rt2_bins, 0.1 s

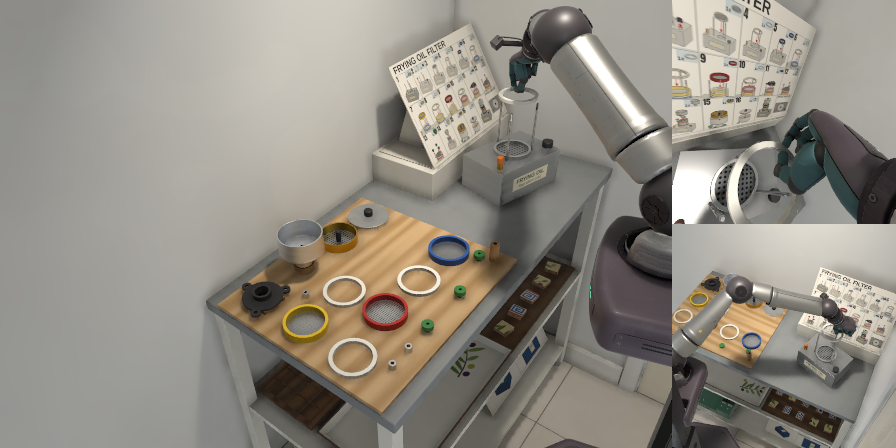R 416 -636 1123, 0 0 -100, 43 -90 0, 0, tips 18 35 106, 19 55 107, 7 45 62, -10 43 56, -22 42 51. Base. Camera 198 854 1769, 39 -71 -59, -90 -42 -8

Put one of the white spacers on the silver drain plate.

0 128 128 124 128 128 128 255 128 128 128 128 128 128 128 128 128 128 128 128 128 128 128 128 128 128
